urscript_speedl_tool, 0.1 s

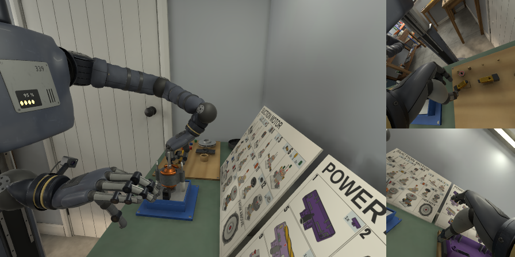R -111 245 314, 77 64 2, 64 -76 -11, 96, tips 15 -12 123, 21 106 124, 4 106 125, -13 107 122, -28 104 102. L -65 323 664, -2 100 7, 99 1 15, 17, tips 16 -25 125, 15 -69 125, 7 -44 74, -10 -40 66, -22 -39 60. Base. Camera 372, 0 28 96, 100 1 0

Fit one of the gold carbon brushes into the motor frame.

speedl(in_tool([0.000, 0.000, 0.000, 0.00, 0.00, 0.00]), a=5) # right
rq_move(0) # right
set_thumb([0.000, 0.000, 0.000]) # right
set_index([0.000, 0.000, 0.000]) # right
set_middle([0.000, 0.000, 0.000]) # right
set_ring([0.000, 0.000, 0.000]) # right
set_little([0.000, 0.000, 0.000]) # right
speedl(in_tool([-0.019, 0.001, 0.071, 0.00, 0.49, -0.05]), a=5) # left
rq_move(212) # left
set_thumb([0.000, 0.000, 0.000]) # left
set_index([0.000, 0.000, 0.000]) # left
set_middle([0.000, 0.000, 0.000]) # left
set_ring([0.000, 0.000, 0.000]) # left
set_little([0.000, 0.000, 0.000]) # left
set_base([0.000, 0.000, 0.00])
